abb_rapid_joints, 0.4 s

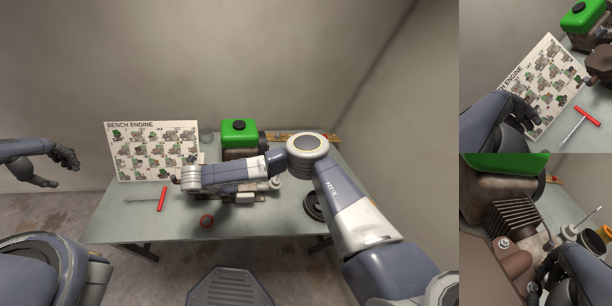R joints -13 82 -105 78 64 -104 151, 425 52 107, 5 4 -100, 56 -83 -1, 8, tips 18 31 107, 18 64 108, 6 43 73, -10 40 65, -21 39 58. L joints 97 68 -32 110 90 -113 -7, 297 437 362, 0 -1 -100, -99 17 0, 35, tips 15 -22 124, 21 -72 126, 4 -72 125, -13 -73 121, -28 -74 110. Torso joints 555. Base. Head 5 47. Camera 112 9 676, 68 5 -73, 8 -100 0
T_ROB_R: MoveAbsJ [-13.4,81.7,-105.1,78.1,63.8,-103.7,151.2], vmax, fine, tool0;
T_ROB_R: g_MoveTo 7.9;
T_ROB_R: Set_thumb [17.7,30.7,106.6];
T_ROB_R: Set_index [17.7,64.1,108.1];
T_ROB_R: Set_middle [5.9,43.0,73.2];
T_ROB_R: Set_ring [-9.8,40.0,65.0];
T_ROB_R: Set_little [-21.1,38.5,57.8];
T_ROB_L: MoveAbsJ [97.1,68.4,-32.3,110.1,90.5,-113.3,-7.2], vmax, fine, tool0;
T_ROB_L: g_MoveTo 35.2;
T_ROB_L: Set_thumb [14.7,-21.8,124.1];
T_ROB_L: Set_index [21.1,-72.2,125.6];
T_ROB_L: Set_middle [4.3,-71.9,125.2];
T_ROB_L: Set_ring [-12.7,-72.9,121.4];
T_ROB_L: Set_little [-27.9,-74.4,109.7];
Set_torso [554.9];
Set_base [0.0,0.0,0.0];
Set_head [4.6,47.0];

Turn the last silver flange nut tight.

T_ROB_R: MoveAbsJ [-11.8,82.4,-106.4,81.9,61.2,-101.6,147.8], vmax, fine, tool0;
T_ROB_R: g_MoveTo 2.1;
T_ROB_R: Set_thumb [17.7,35.2,106.6];
T_ROB_R: Set_index [18.7,58.9,108.2];
T_ROB_R: Set_middle [6.0,43.5,74.5];
T_ROB_R: Set_ring [-9.9,40.0,65.2];
T_ROB_R: Set_little [-20.9,38.5,58.9];
T_ROB_L: Set_thumb [15.0,-21.4,124.9];
T_ROB_L: Set_index [21.0,-72.1,125.7];
T_ROB_L: Set_middle [4.3,-71.5,125.4];
T_ROB_L: Set_ring [-12.7,-73.0,121.3];
T_ROB_L: Set_little [-28.5,-73.7,109.5];
